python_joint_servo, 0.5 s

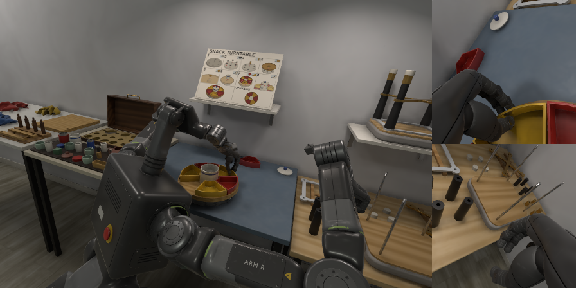R joints 144 69 -90 104 -102 97 -127, 541 -389 192, 0 0 -100, 92 -38 0, 29, tips 15 24 124, 24 69 125, 6 69 125, -10 41 66, -21 40 59. L joints 133 41 -98 112 75 -78 75, 572 128 73, -4 -2 -100, -100 -3 4, 3, tips 15 -35 124, 24 -52 125, 6 -54 125, -10 -43 55, -22 -41 51. Torso joints 80. Base. Camera -105 -586 594, 58 73 -37, 80 -60 8
right.servo_j([2.514, 1.199, -1.574, 1.823, -1.773, 1.690, -2.210])
right.gripper.move(0.029)
right.move_thumb(0.015, 0.024, 0.124)
right.move_index(0.024, 0.069, 0.125)
right.move_middle(0.006, 0.069, 0.125)
right.move_ring(-0.010, 0.041, 0.066)
right.move_little(-0.021, 0.040, 0.059)
left.servo_j([2.314, 0.713, -1.715, 1.952, 1.305, -1.370, 1.313])
left.gripper.move(0.003)
left.move_thumb(0.015, -0.035, 0.124)
left.move_index(0.024, -0.052, 0.125)
left.move_middle(0.006, -0.054, 0.125)
left.move_ring(-0.010, -0.043, 0.055)
left.move_little(-0.022, -0.041, 0.051)
torso.move(0.080)
base.move(0.000, 0.000, 0.000)

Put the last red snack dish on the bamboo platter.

right.servo_j([2.516, 1.199, -1.573, 1.822, -1.773, 1.693, -2.211])
right.move_index(0.023, 0.069, 0.125)
right.move_ring(-0.010, 0.040, 0.065)
left.servo_j([2.386, 0.695, -1.704, 1.891, 1.373, -1.404, 1.280])
left.gripper.move(0.043)
left.move_thumb(0.015, -0.017, 0.124)
left.move_index(0.024, -0.076, 0.125)
left.move_middle(0.006, -0.075, 0.125)
left.move_ring(-0.010, -0.041, 0.063)
left.move_little(-0.021, -0.039, 0.057)
